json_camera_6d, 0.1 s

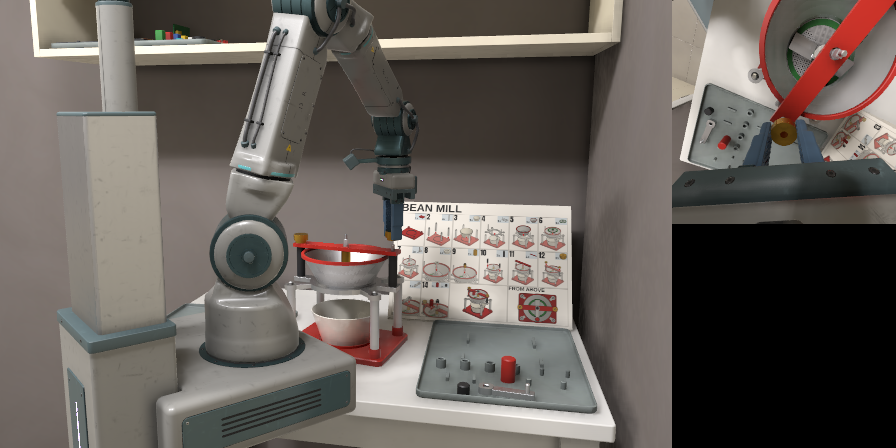R 114 16 1295, 1 98 18, -28 -17 94, 28. Base. Camera 495, 0 -98 -17
{"arm": {"position": [0.114, 0.016, 1.295], "rotation": [-0.960, 0.055, -0.275, -0.281, -0.168, 0.945], "gripper": 0.028}, "base": [0.000, 0.000, 0.000]}

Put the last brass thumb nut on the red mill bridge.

{"arm": {"position": [0.114, 0.019, 1.296], "rotation": [-0.960, 0.055, -0.274, -0.280, -0.168, 0.945], "gripper": 0.018}, "base": [0.000, 0.000, 0.000]}
